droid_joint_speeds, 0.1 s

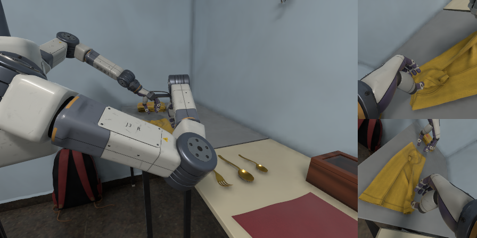R joints 57 25 -52 101 61 -77 -10, 554 -18 869, 12 -4 -99, 39 92 1, 28, tips 15 25 124, 21 68 125, 4 69 125, -13 69 121, -27 71 109. L joints 126 50 -147 108 63 -23 58, 596 253 873, 10 -4 -99, -94 32 -11, 29, tips 15 -25 124, 21 -68 126, 4 -69 125, -13 -69 121, -27 -71 109. Torso joints 597. Camera 117 -618 1142, 58 76 -31, 79 -61 0

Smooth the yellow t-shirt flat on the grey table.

[0.02, -0.01, 0.02, -0.06, 0.11, -0.02, -0.07, 0.70, 0.000, 0.000, 0.000, 0.000, 0.000, 0.000, 0.000, 0.000, 0.000, 0.000, 0.000, 0.000, 0.000, 0.000, 0.000, 0.00, 0.02, 0.02, 0.00, 0.02, -0.01, -0.04, 0.70, 0.000, 0.000, 0.000, 0.000, 0.000, 0.000, 0.000, 0.000, 0.000, 0.000, 0.000, 0.000, 0.000, 0.000, 0.000, -0.003]
